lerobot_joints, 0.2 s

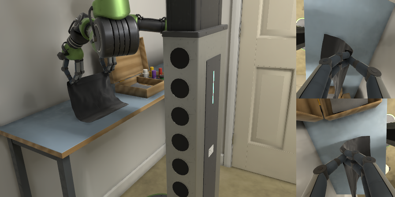R joints -37 -22 121 -35 -66 -129, 366 -89 159, 12 -1 -99, -98 14 -12, 0, tips 0 -7 146, 12 5 147, -12 2 146. L joints -33 -25 122 -33 -63 -133, 366 113 162, 13 2 -99, 98 14 13, 0, tips 0 11 145, 12 1 146, -12 1 146. Torso joints 780. Base. Camera -485 834 443, 53 -78 -33, -83 -55 -4
{"right_j1.pos": -37.4, "right_j2.pos": -22.3, "right_j3.pos": 120.5, "right_j4.pos": -34.8, "right_j5.pos": -65.6, "right_j6.pos": -129.3, "right_grip.pos": 0, "right_thumb_x.pos": 0.0, "right_thumb_y.pos": -7.2, "right_thumb_z.pos": 145.8, "right_index_x.pos": 11.5, "right_index_y.pos": 5.5, "right_index_z.pos": 146.8, "right_middle_x.pos": -11.5, "right_middle_y.pos": 1.9, "right_middle_z.pos": 146.3, "left_j1.pos": -32.8, "left_j2.pos": -24.5, "left_j3.pos": 122.4, "left_j4.pos": -32.7, "left_j5.pos": -62.6, "left_j6.pos": -133.3, "left_grip.pos": 0, "left_thumb_x.pos": 0.0, "left_thumb_y.pos": 11.4, "left_thumb_z.pos": 144.7, "left_index_x.pos": 11.5, "left_index_y.pos": 1.4, "left_index_z.pos": 146.0, "left_middle_x.pos": -11.5, "left_middle_y.pos": 1.1, "left_middle_z.pos": 146.3, "t1.pos": 779.9, "forward.pos": 0.0, "left.pos": 0.0, "turn_left.pos": 0.0}

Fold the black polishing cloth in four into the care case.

{"right_j1.pos": -35.7, "right_j2.pos": -20.1, "right_j3.pos": 115.4, "right_j4.pos": -37.3, "right_j5.pos": -60.7, "right_j6.pos": -127.9, "right_grip.pos": 0, "right_thumb_x.pos": 0.0, "right_thumb_y.pos": 15.9, "right_thumb_z.pos": 133.0, "right_index_x.pos": 11.5, "right_index_y.pos": -12.6, "right_index_z.pos": 137.7, "right_middle_x.pos": -11.5, "right_middle_y.pos": -14.3, "right_middle_z.pos": 137.3, "left_j1.pos": -31.0, "left_j2.pos": -22.4, "left_j3.pos": 117.5, "left_j4.pos": -34.8, "left_j5.pos": -57.6, "left_j6.pos": -131.9, "left_grip.pos": 0, "left_thumb_x.pos": 0.0, "left_thumb_y.pos": -8.2, "left_thumb_z.pos": 134.9, "left_index_x.pos": 11.5, "left_index_y.pos": 16.3, "left_index_z.pos": 137.8, "left_middle_x.pos": -11.5, "left_middle_y.pos": 16.5, "left_middle_z.pos": 137.8, "t1.pos": 779.9, "forward.pos": 0.0, "left.pos": 0.1, "turn_left.pos": 0.0}
